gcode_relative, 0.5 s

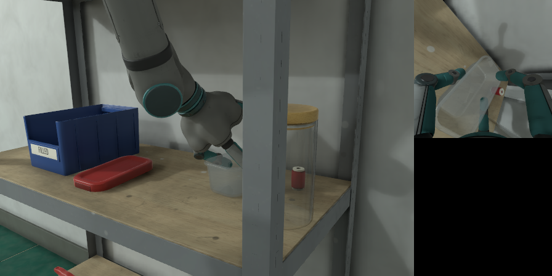R 803 129 59, 72 -20 -67, 9 -92 37, 79, tips 0 -54 178, 37 21 176, -43 28 178. Camera 184 -218 265, 79 57 -23, 58 -81 -2

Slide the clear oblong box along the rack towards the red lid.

G91 G1 X0.0 Y0.4 Z0.7 A0.0 B0.0 C0.0 S60.9
M100 (thumb) 0.0 0.1 0.7
M100 (index) 1.5 0.9 1.0
M100 (middle) -2.2 -1.7 0.9
